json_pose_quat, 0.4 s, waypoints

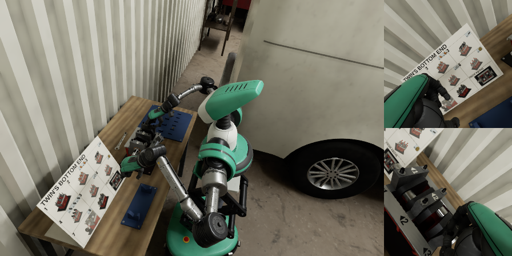R 446 -117 173, 0 0 -100, 94 34 0, 3, tips 18 35 106, 18 61 107, 7 46 63, -10 42 56, -22 42 51. L 380 340 282, 0 1 -100, -100 1 0, 22, tips 15 -21 124, 15 -73 125, 6 -43 74, -10 -40 66, -21 -39 60. Base. Camera 96 935 1112, 9 -77 -63, -96 -23 14
{"right": {"position": [0.446, -0.117, 0.173], "rotation": [0.002, 0.573, 0.820, 0.000], "gripper": 0.003, "thumb": [0.018, 0.035, 0.106], "index": [0.018, 0.061, 0.107], "middle": [0.007, 0.046, 0.063], "ring": [-0.010, 0.042, 0.056], "little": [-0.022, 0.042, 0.051]}, "left": {"position": [0.380, 0.340, 0.282], "rotation": [0.001, -0.703, 0.711, 0.004], "gripper": 0.022, "thumb": [0.015, -0.021, 0.124], "index": [0.015, -0.073, 0.125], "middle": [0.006, -0.043, 0.074], "ring": [-0.010, -0.040, 0.066], "little": [-0.021, -0.039, 0.060]}, "base": [0.000, 0.000, 0.000]}

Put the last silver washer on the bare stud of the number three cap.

{"right": {"position": [0.446, -0.117, 0.172], "thumb": [0.018, 0.034, 0.106], "index": [0.018, 0.062, 0.107], "middle": [0.007, 0.045, 0.064], "ring": [-0.011, 0.043, 0.056], "little": [-0.022, 0.042, 0.050]}, "left": {"middle": [0.006, -0.044, 0.073]}}
